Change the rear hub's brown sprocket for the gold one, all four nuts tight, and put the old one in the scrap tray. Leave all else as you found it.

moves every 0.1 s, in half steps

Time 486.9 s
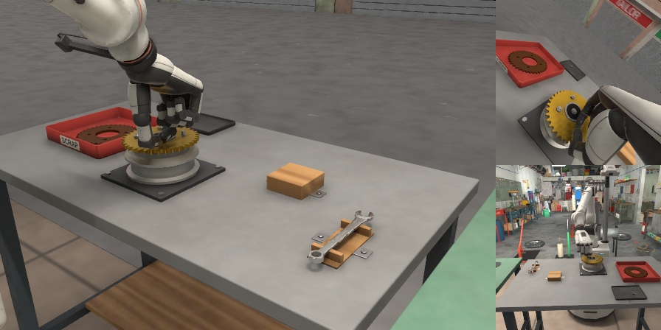C523 R455582468499600500544500590000t525551654i526580657m509561592r486558582l469559574e370470386

R498498494501542497500
R499500496499536498500m500502498r500502498
R499500496499530498500
R499500496499528498500r500502499
R499498496499528498500
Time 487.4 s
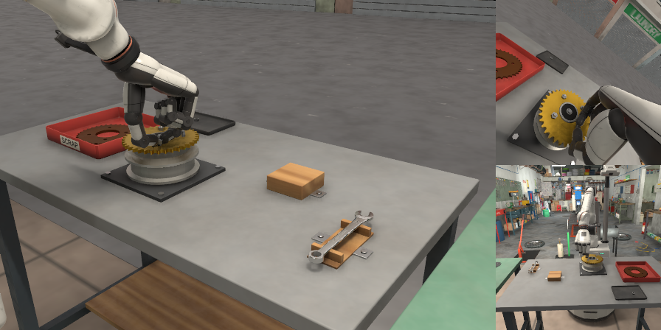C523 R455582467500600500570500571000t525551654i526580657m509564589r486560580l469559572e365470382

R497500497499526498500
R497500497499524498500
R499500496500526500500
R499500496500528500500
R497500497499530498500
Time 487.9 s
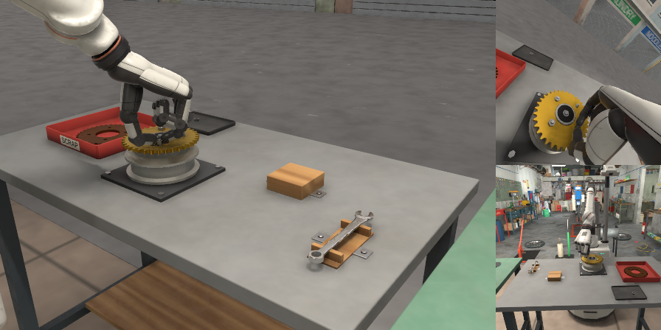C523 R455581467500600501586500552000t525551654i526580657m509564589r486560580l469559572e364470381

R497500497497534499500
R497500497498542501500
R497502497498550501500
R497502497497566499500
R497500497497580499500
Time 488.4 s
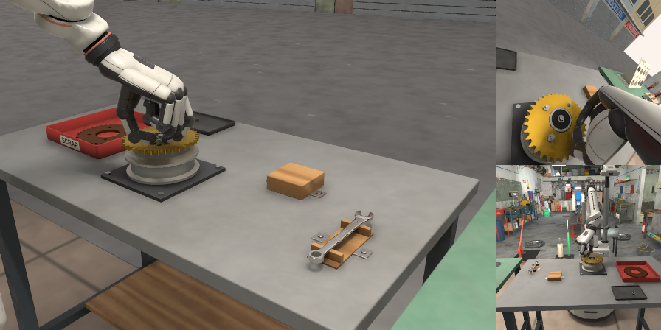C523 R454582467499600501600501503000t525551654i526580657m509564589r486560580l469559572e367470384

R497500497497592499500
R496502499497598499500
R496502499498604501500
R496504501497608503500
R496504501497608503500t500505499i501493497
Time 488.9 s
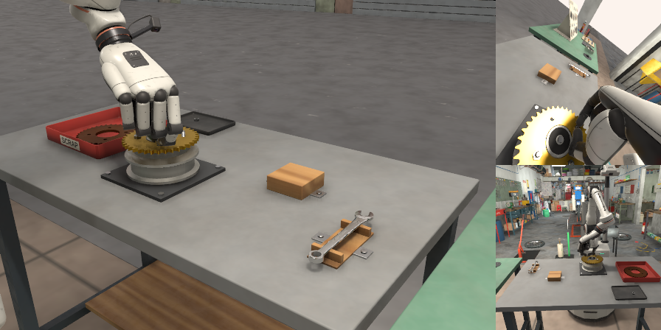C523 R454581467501600502560501420000t524551654i526579657m509564589r486560580l469559572e380473406

R497504503497606503500
R497504503499608503500
R499506503499608504500
R499506503499606504500
R501506502501608504500
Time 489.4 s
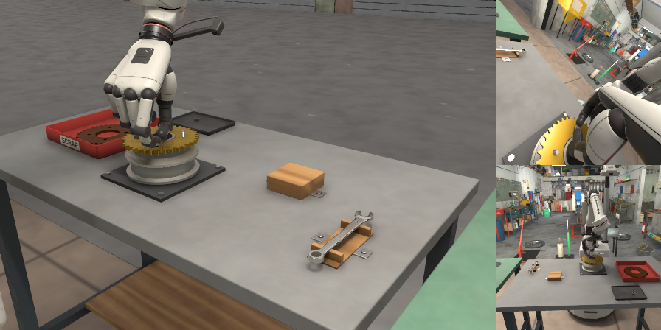C523 R453581468502600501472501404000t524551654i526579657m509564589r486560580l469559572e397483423

R501506502501608502500
R503506501501602504500
R503504501503582503500
R502504499503558503500
R501504497503530501500
